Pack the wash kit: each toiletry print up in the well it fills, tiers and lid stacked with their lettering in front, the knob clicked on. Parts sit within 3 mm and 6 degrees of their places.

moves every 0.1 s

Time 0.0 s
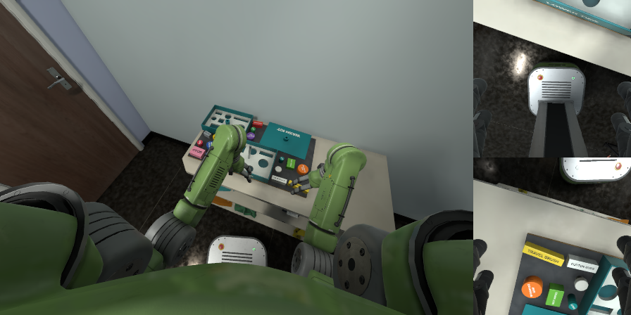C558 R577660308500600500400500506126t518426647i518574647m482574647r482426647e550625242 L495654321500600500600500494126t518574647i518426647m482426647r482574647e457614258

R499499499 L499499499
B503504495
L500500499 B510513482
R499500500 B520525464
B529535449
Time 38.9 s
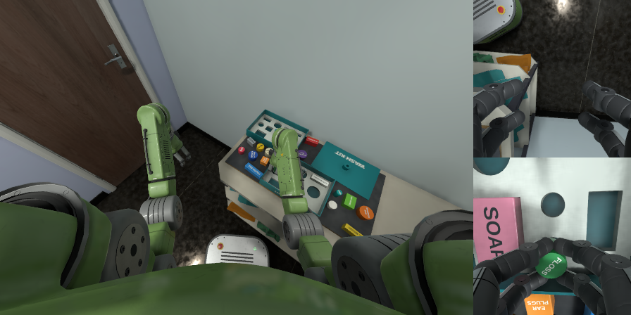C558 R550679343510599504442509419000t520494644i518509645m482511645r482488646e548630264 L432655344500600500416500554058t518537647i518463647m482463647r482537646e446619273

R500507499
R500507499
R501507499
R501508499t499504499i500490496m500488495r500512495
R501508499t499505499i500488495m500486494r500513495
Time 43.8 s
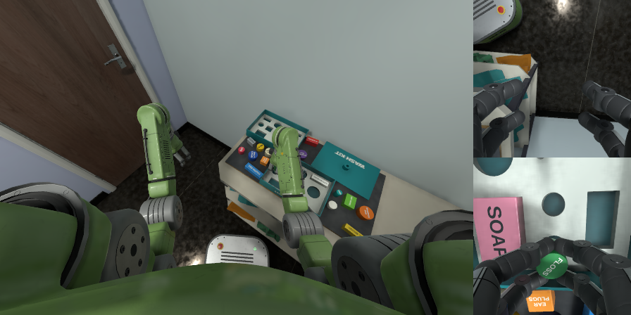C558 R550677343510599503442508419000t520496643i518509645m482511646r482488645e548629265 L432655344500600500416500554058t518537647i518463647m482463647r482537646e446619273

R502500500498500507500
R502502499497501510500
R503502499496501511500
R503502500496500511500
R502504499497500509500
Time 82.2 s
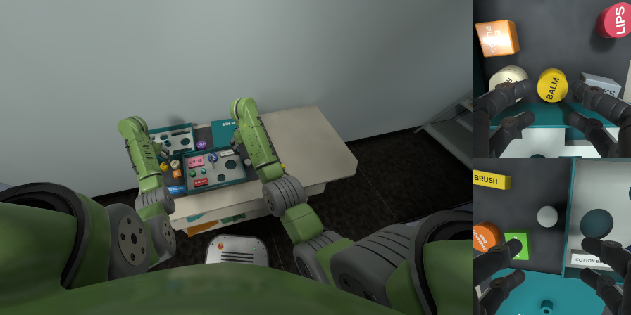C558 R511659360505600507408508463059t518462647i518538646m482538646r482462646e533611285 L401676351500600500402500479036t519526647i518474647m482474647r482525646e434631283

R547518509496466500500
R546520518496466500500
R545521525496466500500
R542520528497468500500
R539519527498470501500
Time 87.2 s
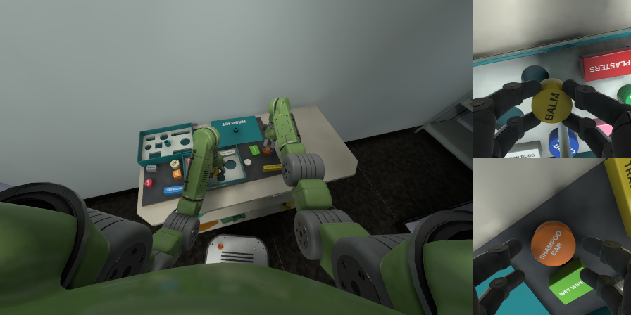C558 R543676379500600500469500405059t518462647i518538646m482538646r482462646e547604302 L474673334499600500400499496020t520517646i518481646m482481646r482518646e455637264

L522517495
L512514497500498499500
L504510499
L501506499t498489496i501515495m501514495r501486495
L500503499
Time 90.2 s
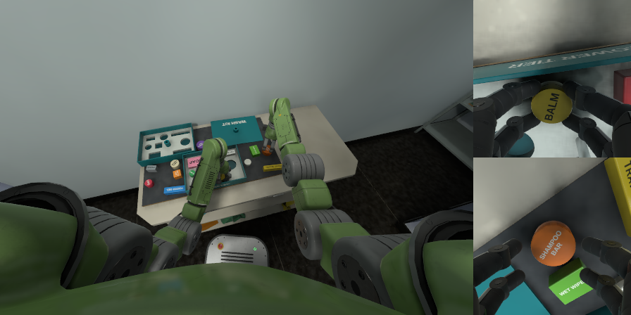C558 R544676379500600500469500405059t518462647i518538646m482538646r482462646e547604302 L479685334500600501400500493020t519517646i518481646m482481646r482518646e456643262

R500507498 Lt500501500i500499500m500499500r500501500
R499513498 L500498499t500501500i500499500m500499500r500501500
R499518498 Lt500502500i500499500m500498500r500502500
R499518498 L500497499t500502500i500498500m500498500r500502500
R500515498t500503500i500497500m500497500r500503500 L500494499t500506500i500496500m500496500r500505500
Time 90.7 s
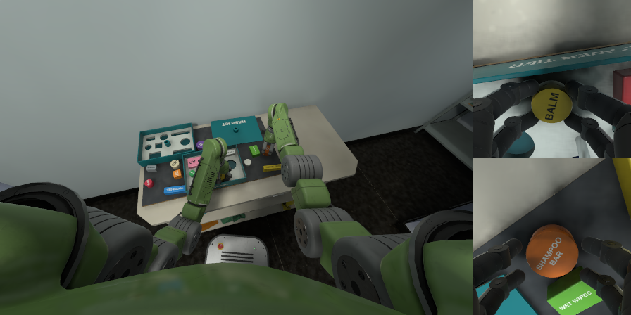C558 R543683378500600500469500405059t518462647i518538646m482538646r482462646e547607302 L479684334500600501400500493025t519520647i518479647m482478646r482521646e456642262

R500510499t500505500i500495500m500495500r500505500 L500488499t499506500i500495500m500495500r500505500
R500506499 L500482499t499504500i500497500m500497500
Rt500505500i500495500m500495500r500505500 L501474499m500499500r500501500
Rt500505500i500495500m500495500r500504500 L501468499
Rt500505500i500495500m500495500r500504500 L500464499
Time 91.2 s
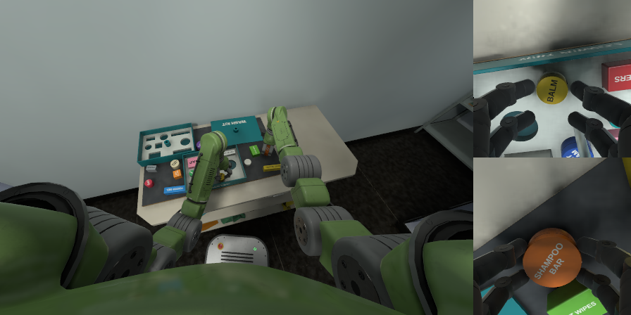C558 R543687378500600500469500405048t518468647i518532646m482532647r482468646e547608303 L479674334500600501400500493035t518525647i518475647m482474646r482526646e457639264

Rt500501500i500499500m500499500r500501500 L500462499
Rt500505499i500493499m500493499r500507499 L499461499
Rt500510498i500486497m500486497r500513498 L498462501t500501500i500499500m500499500r500501500
R500495498t500513496i500482495m500482495r500517496 L492466506501497500500
R499490499 L485472511501494500500
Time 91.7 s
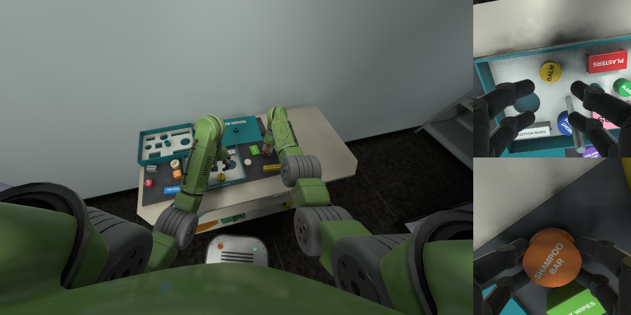C558 R543686378500600500469500405045t518470647i518531646m482531647r482469646e547608303 L477655335500600501400500491036t518526647i518474647m482474646r482526646e457621265

R498483499500499500500t500512497 L474480518500490500500i500499500
R496477498i500484496 L465487524500487500500
R489474494500496500500 L459492529500485500500
R480476489500493500500m500484496 L456496531500483500500
R468481484500490500500 L455502530501479500500
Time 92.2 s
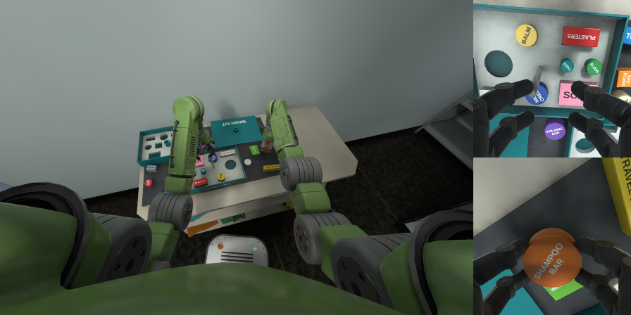C558 R539675376500600501474500403045t518470646i518530646m482530646r482469646e545606299 L459649348500600500405500468037t518526647i518473647m482473646r482526646e453615276

R458487480500488500500 L456508527501475501500
R452490476500486500500 L458516524501471501500
R450492475500484500500 L460522523501468501500
R449493475499484500500 L461525521501466500500
R448493475499484500500 L460525521501465500500
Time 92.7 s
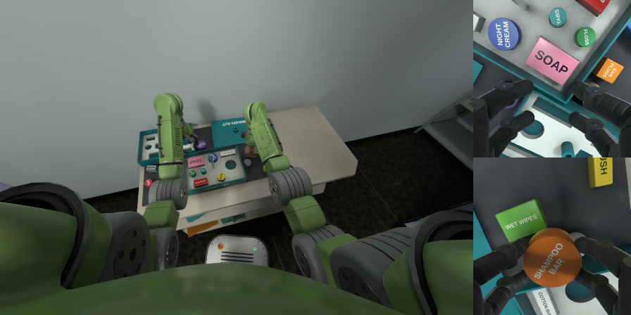C558 R515670365500600501500501400045t518470646i518530646m482530646r482469646e536607290 L438658361500600500434500425037t518526647i518473647m482473646r482526646e446622289

R450494476499484500500 L458521522501464501500
R454496477500485500500 L456516524501464501500
R463500481500489501500 L454511525501465501500
R473505486499492501500 L453508525501465501500
R485512492499495501500 L453506525502466501500
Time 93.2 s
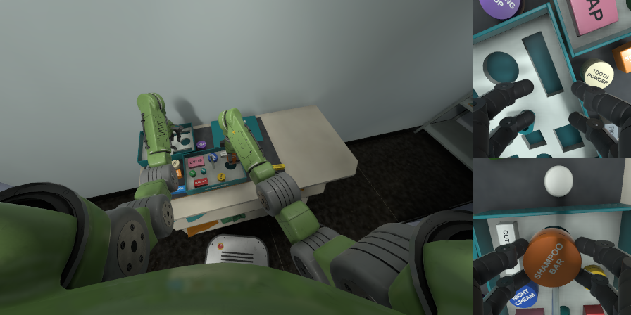C558 R493670355500600500523500403045t518470646i518530646m482530646r482469646e528608285 L414667374500600499492499400037t518526647i518473647m482473646r482526646e435621302

R494516496 L455506525502467501500
R500516498 L462506521501472501500
R501514499e499500502 L472505515501479501500
R502510499 L483505509502487501500
R501506498 L492503504502493501500
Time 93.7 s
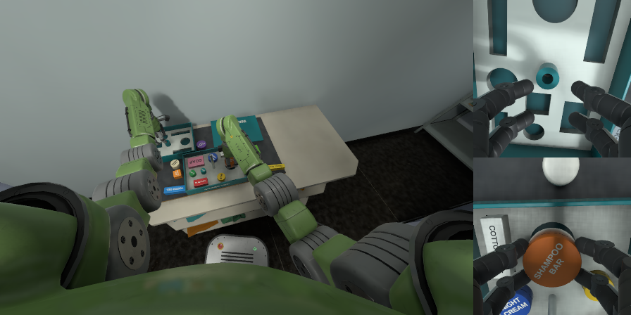C558 R491677353500600500525500403045t518470646i518530646m482530646r482469646e527609285 L396670383500600499535499406037t518526647i518473647m482473646r482526646e425608311

L499501501
L501499499
hold
Le499484503
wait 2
L502498499
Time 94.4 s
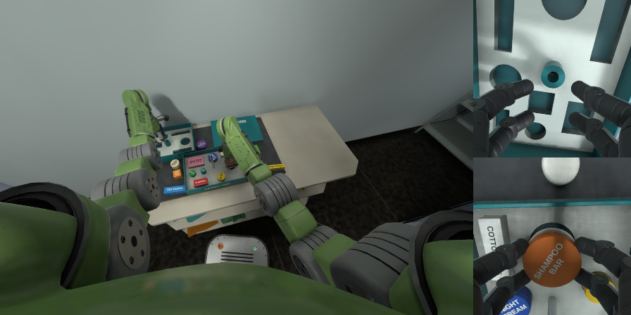C558 R491678354500600500525500403045t518470646i518530646m482530646r482469646e527609285 L395671384500600500538500407037t518526647i518473647m482473646r482526646e425608312

hold
L502498498
hold
hold
hold
R502501499
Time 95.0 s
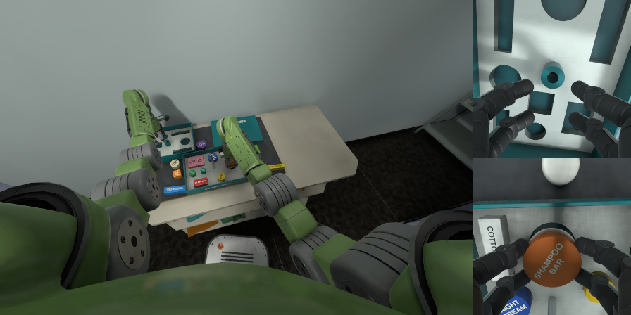C558 R491678354500600500525500403045t518470646i518530646m482530646r482469646e527609285 L395671384500600500537500407037t518526647i518473647m482473646r482526646e425608312

R502503499
R502505499
R502507499
R502507499
R501507499
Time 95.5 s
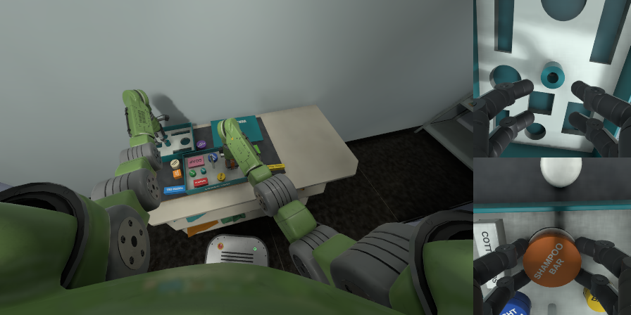C558 R492681354500600500525500403045t518470646i518530646m482530646r482469646e527610285 L395671384500600500537500407037t518526647i518473647m482473646r482526646e425608312

R501506499501499501500
R501506499
R501504499
R501503499
hold
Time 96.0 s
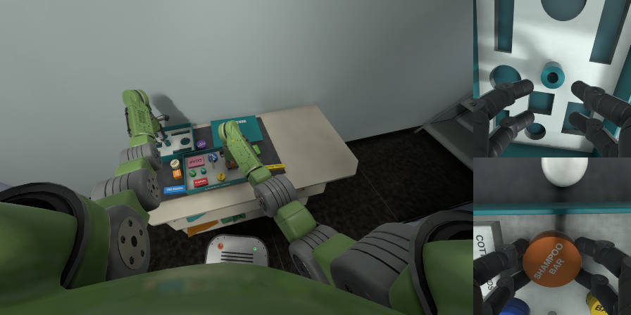C558 R491685354499600501525501403045t518470646i518530646m482530646r482469646e527612285 L395671384500600500537500407037t518526647i518473647m482473646r482526646e425608312

hold
hold
Rt500506499i500492499m500492499r500508499 L501502498500499500500
R501498498t500499500i500499500m500499500r500501500 L501506498
Ri500501500m500501500r500499500 L501512498
R501498499t500498500i500501500m500501500r500498500 L501517498
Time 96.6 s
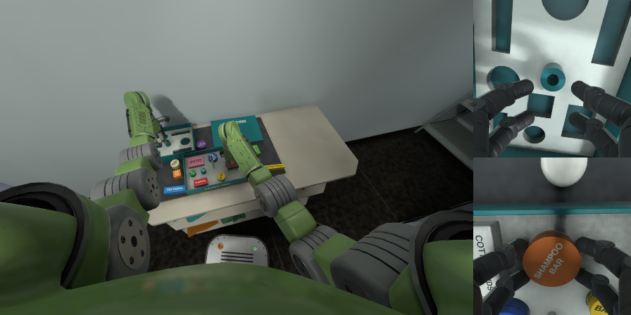C558 R492684354499600501525501403048t518468647i518532647m482532647r482468647e527612285 L395674384500600500538500408037t518526647i518473647m482473646r482526646e425608312

R501497499t500498500i500502500m500502500r500498500 L501519498
R501494499t500498500i500503500m500503500r500498500 L501516498500500500500t500497500i500503500m500503500r500498500
R503488498500501500500t500497500i500504500m500504500r500497500 L501510499t500495500i500505500m500505500r500496500
R507482497500502500500i500503500m500503500 L501505498t500495500i500505500
R517478496500505500500 L501500498t500495500i500505500m500505500r500496500
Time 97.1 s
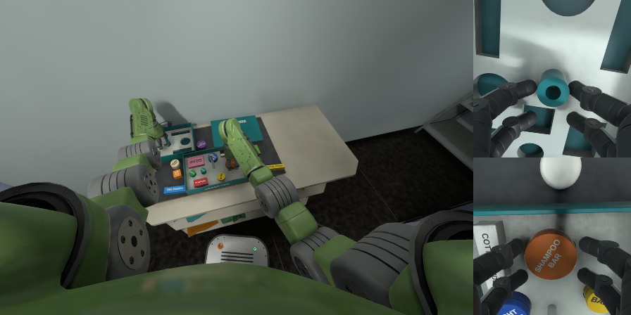C558 R493680353499600501524501403055t518465647i518535647m482535647r482465647e528611284 L395682384500600500538500408029t518522647i518477647m482477646r482523646e424607313

R527477494500508500500 Lt501500500i500505500m500505500r500496500
R539480491499512500500 Lt500501500i500502500m500505500r500496500
R548482490499515500500 Li500500499m500505500r500496500
R555484489499516499500 Lm500505500r500496500
R558485489499517499500 Lm500505500r500496500
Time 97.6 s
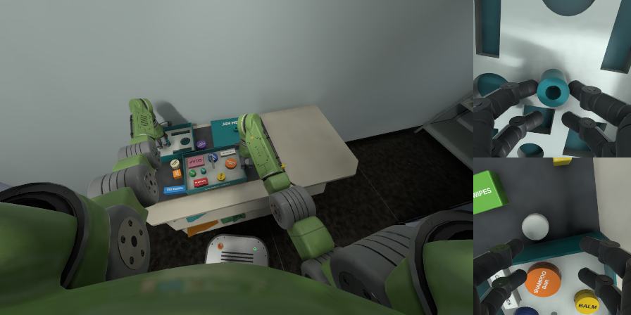C558 R513670350499600501502501400056t518464647i518536647m482536647r482464647e538610276 L395682384500600500538500408029t518523647i518478646m482484647r482518646e424607313

R558485488499518499500 Lm500505500r500496500
R558485488499518499500 Li500499500m500505500r500496500
R557486488499518499500 Lm500505500r500496500
R557487488499517499500e516505491 Lm500505500r500496500e500498501
R558489488500518499500 Lm500505500r500496500
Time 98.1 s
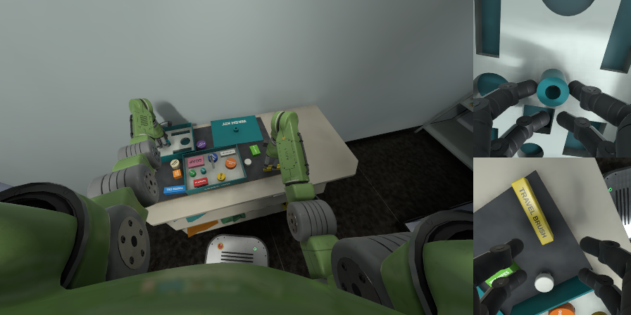C558 R542662345499600501471500404056t518464647i518536647m482536647r482464647e548611268 L395682384500600500538500408029t518523647i518477646m482491647r482512646e424607313

R559491488500518499500 Lm500505500r500496500
R560491488499518499500e515502498 Lr500496500
R560492488499518500500 Lr500496500
R559493489499518500500 Lr500495500
R558492489500518499500 Lt500498499i500501500m500502499r500499499
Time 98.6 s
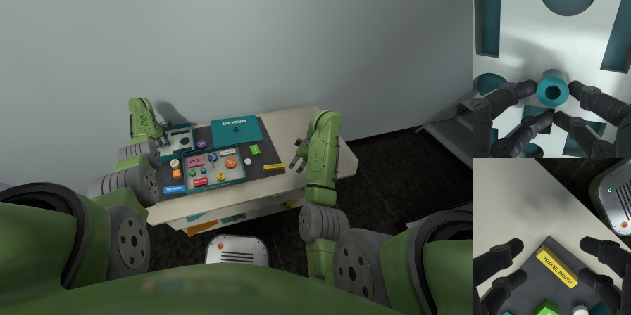C558 R573657339499600500442500419056t518464647i518536647m482536647r482464647e556611265 L395681384500600500538500408029t518523647i518477646m482494647r482508647e424607313

R557493489500517499500 Lt500490497i500513496m500514493r500487494
R555494489500517499500 Lt500498500i500501501m500502500r500497500
R547497490499514499500 Lt500499500i500502500m500504499r500497499
R536499492499511499500 Lt500490497i500514496m500516492r500485493
R522501494500507499500 Lt500481492i500527488m500528483r500473484
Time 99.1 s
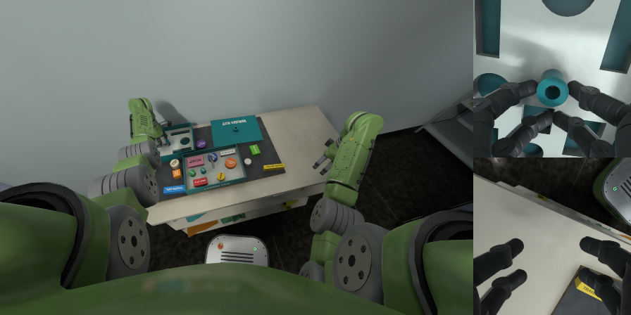C558 R598655334499600500422499438056t518464647i518536647m482536647r482464647e564609268 L395681384500600500538500408026t518521646i518479646m482495647r482507647e424607313

R511501497 Lt500478490i500531485m500532479r500469480
R504501498500501499500
Lt500478490i500531485m500532479r500469480
hold
hold
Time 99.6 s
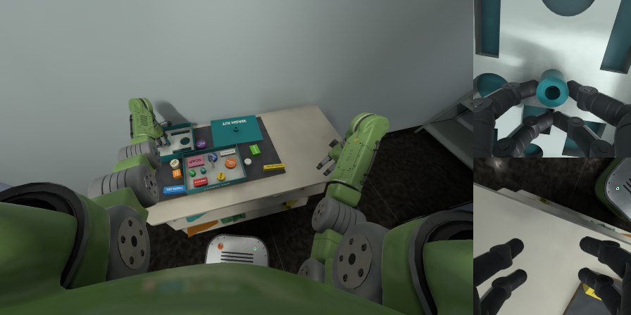C558 R601655334500600500420500440056t518464647i518536647m482536647r482464647e565610268 L395681384500600500539500408023t519519646i518480646m482497646r482506646e424607313

R495502501499497500500t500506500i500494500m500494500r500506500 L501496499
R488504503498493500500t500511500i500489500m500489500r500511500 L501493499
R477508507496486500500t500509500i500492500m500492500r500508500 L501488499
R467511510495480501500t500506498i500490498m500490498r500510498 L500481499
R457515513493475501500t500502500i500498500m500498500r500502500 L501475498
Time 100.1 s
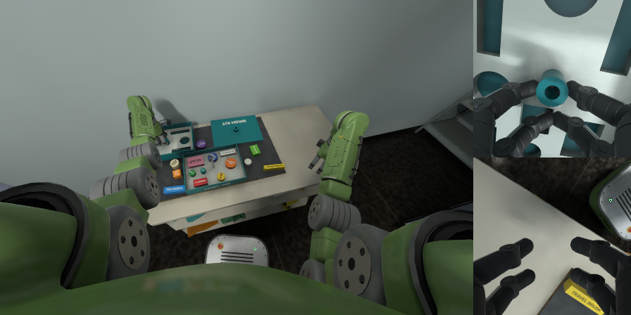C558 R590659337501600493436496423035t518475646i518525646m482525646r482475646e562609269 L395677384499600500538500408023t518519646i518480646m482497646r482506646e425608312

R451517515491471502500t500503499i500496499m500495499r500504499 L501467498
R448518517491469503500t500511497i500486496m500485496r500515496 L502463498500501499500
R447518517491469505500t500500501i500500501m500499500r500500501 L503462499500503499500
R448519517491470506500t500506499i500490498m500490498r500510498 L506465498500507499500
R450518516491472506500t500495502i500506502m500507502r500493502 L510467497500511500500
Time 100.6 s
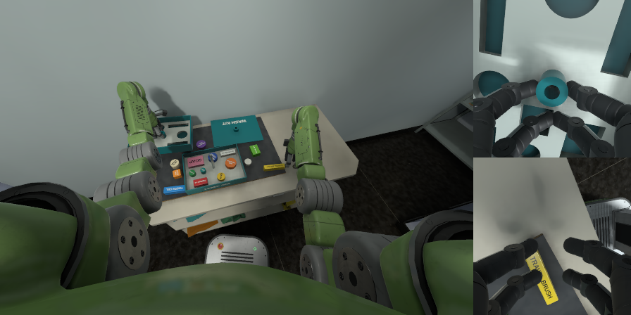C558 R562669346503597476486477404022t518480645i518518645m482517645r482482645e555607282 L396660383500600500532500405023t518519646i518480646m482497646r482506646e425607312

R458516513493476506500i500504501m500505502 L514469497500515500500
R469514509495482505500m500507502 L518473497500520499500
R482510505497489504500r500497501 L522477495500525499500
R491506502499494503500 L526479495500530500500
R497503500 L528482494499532500500
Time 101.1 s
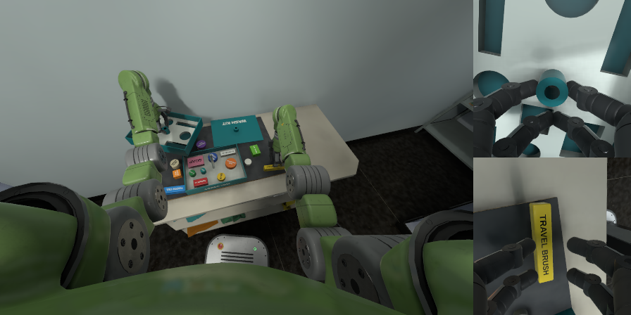C559 R550675350504595469512469406031t518476646i518523646m482523647r482476647e549605292 L407650382500600500490500401023t518519646i518480646m482497646r482506646e430608311

R500501498 L529484494499533500500
L529486495500534499500
L528486496500534499500
L528485495500534499500
L530485494499534500500
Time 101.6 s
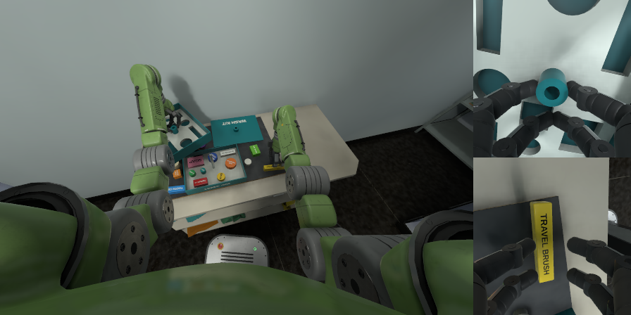C558 R549675350503595470512469405031t518476646i518523646m482523647r482476647e549606292 L421644381500600500434500425023t518519646i518480646m482497646r482506646e437606309

L530486492499535500500
L530488490500535499500
L530489487500534499500
L530491485500534500500
L530492483499534500500
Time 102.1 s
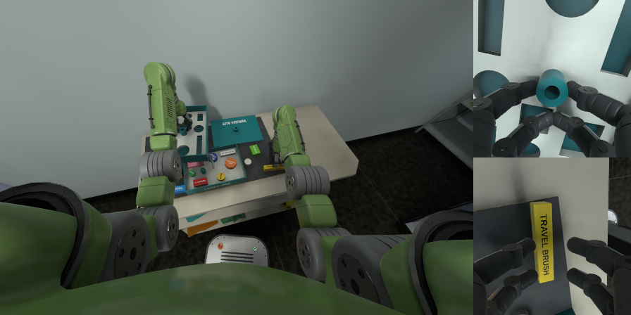C558 R549675350503595470511469405031t518476646i518523646m482523647r482476647e549606292 L436640375499600501402500478023t518519646i518480646m482497646r482506646e444604303

L530494481499533499500
L531495479499534499500
L532496477499535500500
L532496476499535500500
L532497476499534500500
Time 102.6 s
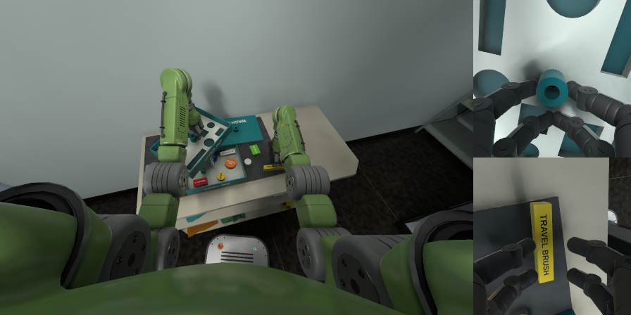C558 R549675350503595470511469405031t518476646i518523646m482523647r482476647e549606292 L453639364500600500408500540023t518519646i518480646m482497646r482506646e451602292

L531497477499534499500
L530497478499533499500
Re500501502 L528498479499530500500e508490482
Re500497503 L525500480499527500500e507496485
L521500483500524500500
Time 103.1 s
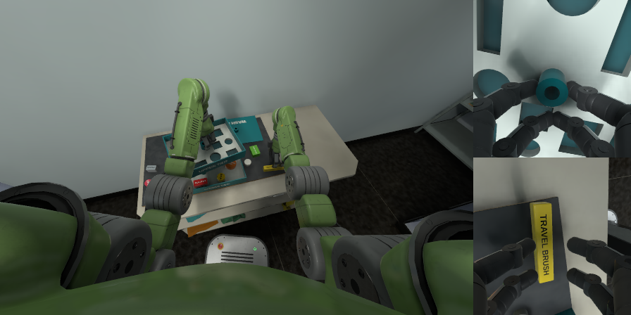C558 R549677350503595469511469406031t518476646i518523646m482523647r482476647e549607292 L467641354500600500443500582023t518519646i518480646m482497646r482506646e456602282

L518501486500520500500
L513500490499515500500e504503496
L509500492499510500500
L505500495499506500500
L503498497t500479491i500532484m500531479
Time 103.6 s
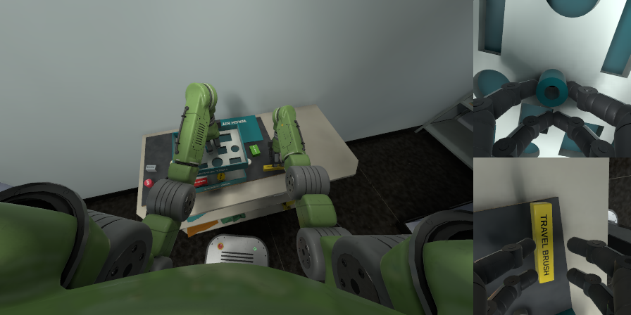C558 R549676351503595470511470405031t518476646i518523646m482523647r482476647e549606292 L473642351500600500461500592023t518519646i518480646m482497646r482506646e458603278

L501499498
L500498498
hold
hold
hold
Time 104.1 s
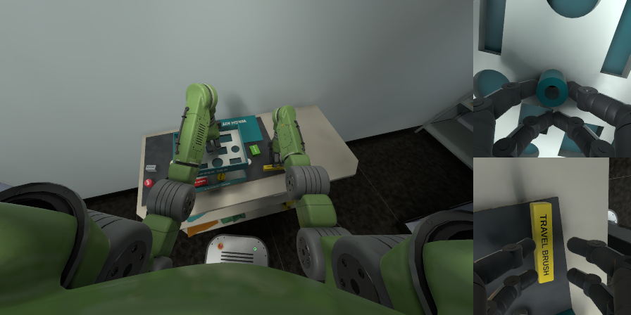C558 R549676350503595470511470405031t518476646i518523646m482523647r482476647e549606292 L473642350500600500461501592023t518519646i518480646m482497646r482506646e458603278

hold
hold
L499498498
hold
hold
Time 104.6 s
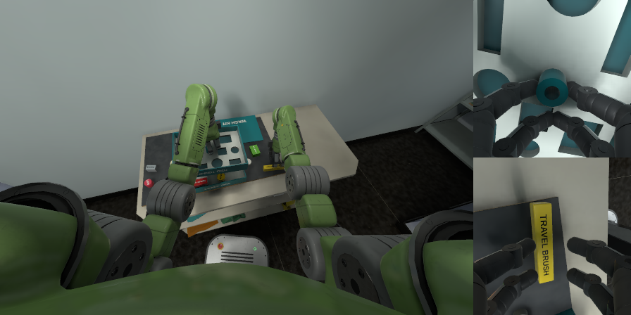C558 R549676350503595470511470405031t518476646i518523646m482523647r482476647e549606292 L472642350500600500461501592023t518519646i518480646m482497646r482506646e458604278

hold
L500497499
L500498499500499501500
L499499499499498501500
L499500499499497500500
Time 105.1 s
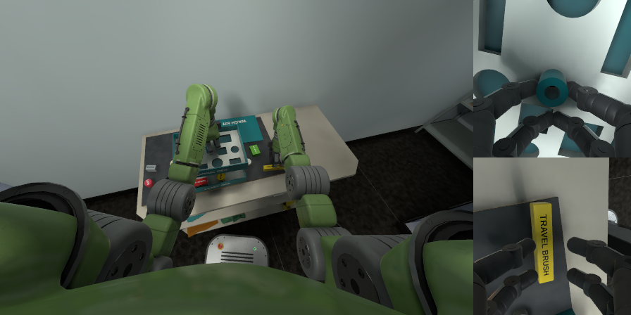C558 R549676351503595470511470405031t518476646i518523646m482523647r482476647e549606292 L472643351500600499460501591023t518519646i518480646m482497646r482506646e458604279

L499501499499497500500
L499503498500498500500
L500504498500499500500
L500505498
L500503499
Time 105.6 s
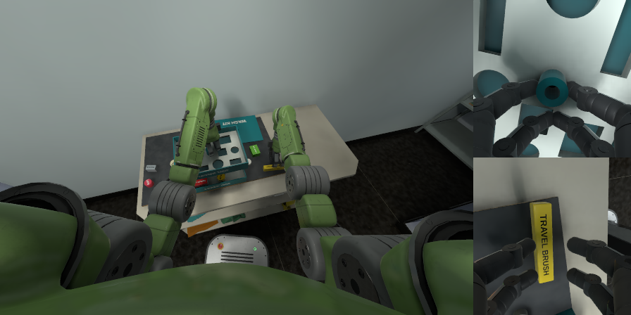C558 R549676351503595470511470405031t518476646i518523646m482523647r482476647e549606292 L472646350501600499457502590023t518519646i518480646m482497646r482506646e457606279

L500501499
hold
L500498498
hold
hold
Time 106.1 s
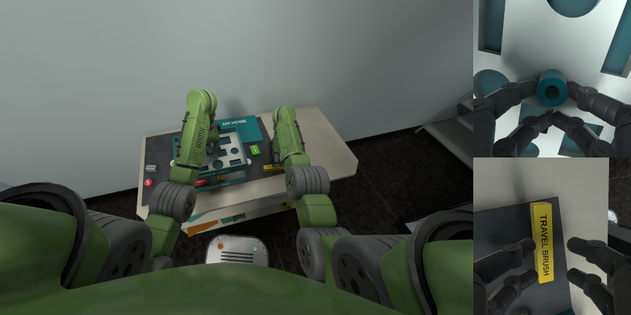C558 R549676350503595470511470405031t518476646i518523646m482523647r482476647e549606292 L472647350501600499457502590022t518519646i518480646m482497646r482506646e457607278

L500500499
L500504499
L500511498
L500516498500499501500
L501520498
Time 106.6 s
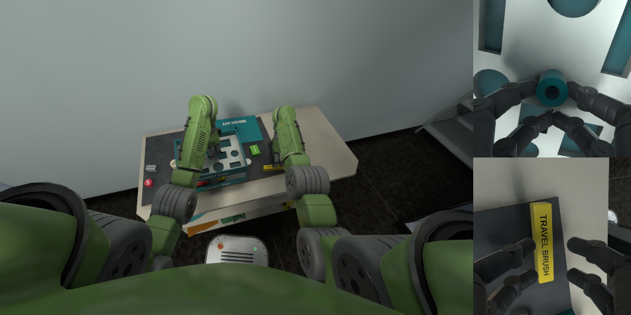C558 R549676351503595470511470405031t518476646i518523646m482523647r482476647e549606292 L472653350500600498456502590022t518519646i518480646m482497646r482506646e457610278

L501520499
L500520498
L500519498
L500516498
L500512499
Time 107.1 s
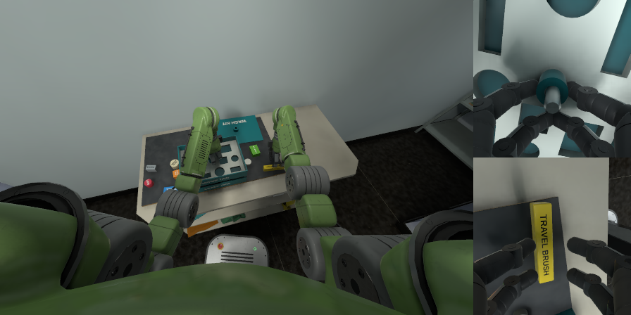C558 R549676350503595470511470405031t518476646i518523646m482523647r482476647e549606292 L472665350500600498456502590023t518519646i518480646m482497646r482506646e457618277

L500507499
L500503498
hold
hold
L500497499
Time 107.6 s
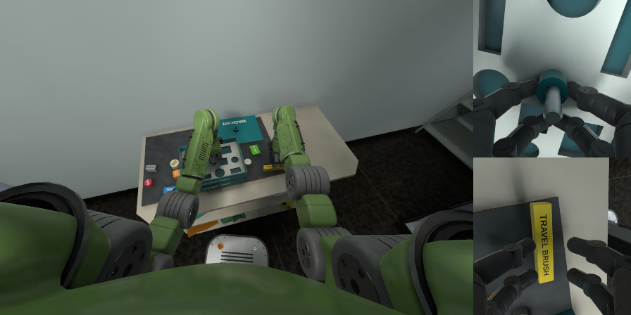C558 R549676350503595470511470405031t518476646i518523646m482523647r482476647e549606292 L472667350500600499456501590022t518519646i518480646m482497646r482506646e457619276

hold
hold
hold
hold
L500497499
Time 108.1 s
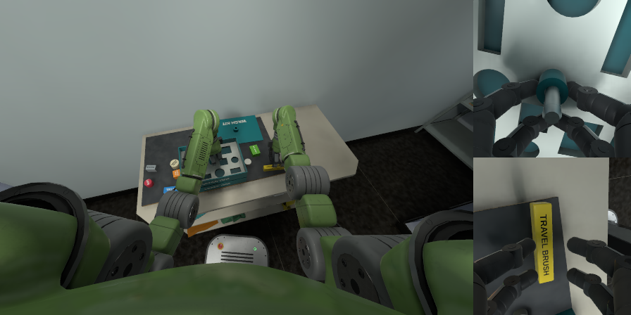C558 R549676350503595470511470405031t518476646i518523646m482523647r482476647e549606292 L472667350500600499456501590022t518519646i518480646m482497646r482506646e457619276

L500498499500499501500
L500500499
L500501499
L500501499
L500500499
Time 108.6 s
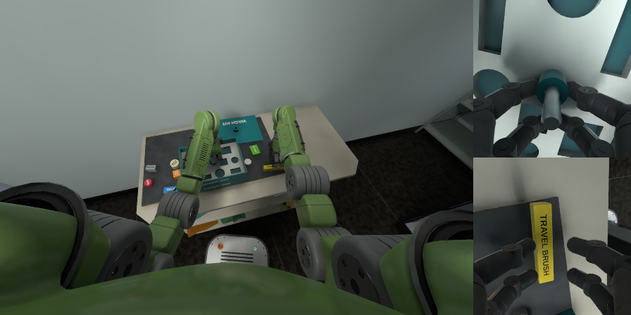C558 R549676350503595470511470405031t518476646i518523646m482523647r482476647e549606292 L472669351500600499456501590022t518519646i518480646m482497646r482506646e457620276

L500500499
L500499499
hold
hold
R500503499 L500500499500500500500t500489496i500517493m500517491r500483492
R500507499 Lt500500501i500501500m500501500r500499500
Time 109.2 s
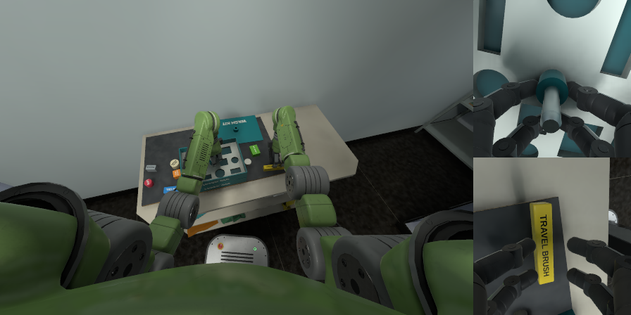C558 R549677351503595470511469405031t518476646i518523646m482523647r482476647e549606293 L472669351500600499456501590023t518519646i518480646m482496647r482507646e457620277

R500513499 L500499498t500501500i500499500m500499500r500501500
R500516499500499499500 Lt500502500i500499500m500499500r500501500
R500517499 L500500499t500501499i500498500m500499499r500501499
R500515499t500502500i500498500m500497500r500503500 L500499499t500502499m500498499r500502499
R500511499t500505500i500496500m500495500r500505500 L500497499t500508500i500492500m500489500r500512500
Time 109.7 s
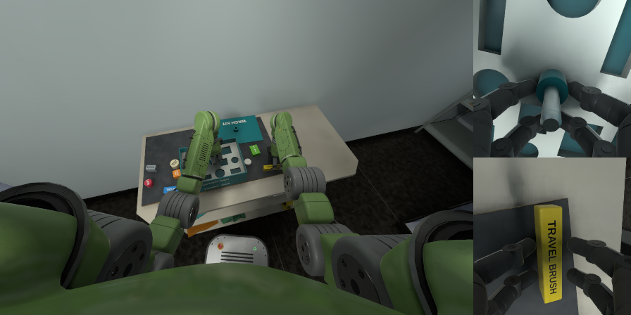C558 R549685350504595469512469406029t518477646i518522646m482522647r482478647e548610294 L472669351500600499456501590030t518523646i518477646m482493646r482510646e457620277

R500505499r500505500 L500494498i500493500m500483500r500516500
R500502498t500505500i500496500m500495500r500505500 L500489498t500504500i500496500m500483500
Rt500505500i500496500m500495500r500505500 L500483499t500499500i500501500
Rt500501499i500498499m500497499r500502499 L500476499t500497500i500503500
Rt500505498i500493498m500492497r500508497 L498472499t500497500i500503500
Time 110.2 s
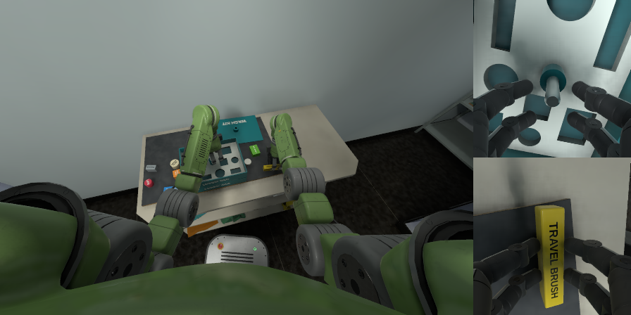C558 R549686351504595470512469406022t518481647i518519646m482519647r482481647e548611294 L472661351500600499456501590037t518527646i518473647m482475646r482525646e457617277

Rt500508496i500487495m500486494r500513494 L493472499499501500500
R500499499t500510496i500486495m500485494r500515494 L486474499498502500500
L475482499497504500500
R500498499t500509497 L463490498496505499500
R500495499 L453497498495507499500
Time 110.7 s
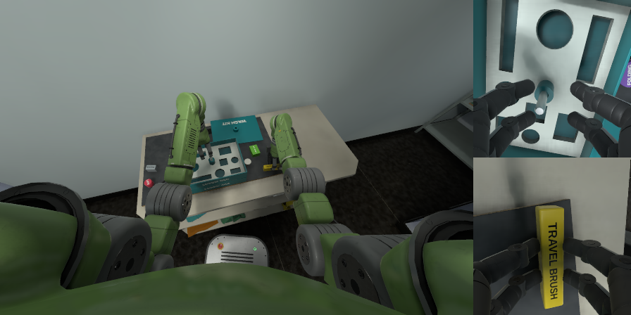C558 R549686351504595469512469406019t518482646i518518646m482517646r482482646e548611294 L459651350501600494461506592035t518525646i518475646m482475646r482525646e454608279

R499490499 L446501498495508500500
R499482499 L442504498494508500500
R500474499 L441505498494508500500
R500467499 L443508498495508499500
R500463499 L445512498495508499500
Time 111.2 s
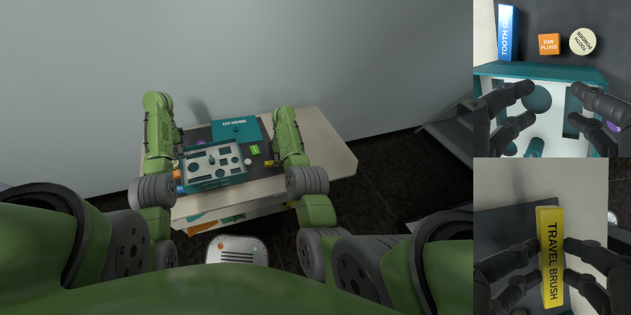C558 R549674351504595470512470405019t518482646i518518646m482517646r482482646e548606292 L430655349502599484475516596035t518525646i518475646m482475646r482525646e445603283

R497462498 L447516498495508499500
R492465496 L448520498495508500500
R481470494 L449522499495508500500
R469475491499499500500e487491497 L449523499495508499500e487500512
R457481489499498500500 L450524499496507499500
